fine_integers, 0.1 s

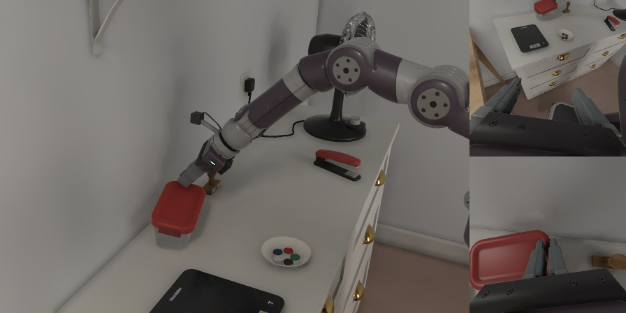R 493 -690 104, 56 -37 -74, -50 -87 6, 11. L 326 31 226, 17 -76 -63, -98 -19 -3, 94. Camera 818 390 733, -34 -82 -45, -93 36 4
49322,-68963,10371,26428,-6698,9912,1113,32553,3107,22646,18760,-15718,9191,9400

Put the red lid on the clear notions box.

49619,-70010,10030,26557,-6767,9794,765,32547,3104,22645,18756,-15724,9204,9400
